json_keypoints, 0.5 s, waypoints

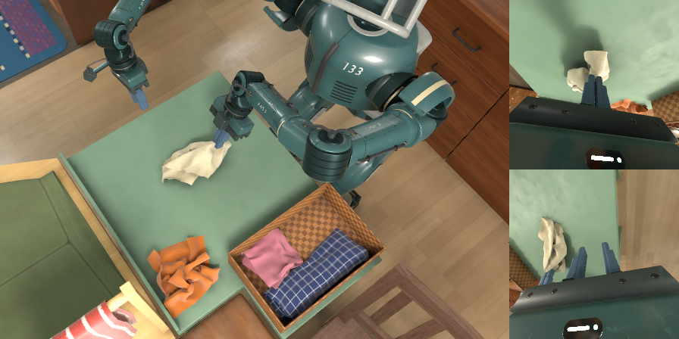R 512 -271 111, 0 29 -96, 3 -96 -28, 29. L 406 -72 70, 45 -1 -89, 0 100 -1, 2. Base. Camera 734 437 1212, -28 -31 -91, -79 61 4
{"right": {"points": [511.3, -305.3, 225.9, 511.0, -247.7, 117.8, 512.6, -294.4, 103.9]}, "left": {"points": [351.9, -70.8, 176.7, 405.9, -60.9, 69.5, 406.0, -82.9, 69.7]}, "base": [0.0, 0.0, 0.000]}

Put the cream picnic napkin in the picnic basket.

{"right": {"points": [517.4, -302.5, 226.0, 517.2, -247.5, 116.6, 517.0, -294.6, 103.8]}, "left": {"points": [316.2, -71.6, 155.6, 365.8, -61.7, 46.2, 365.8, -81.7, 46.3]}}
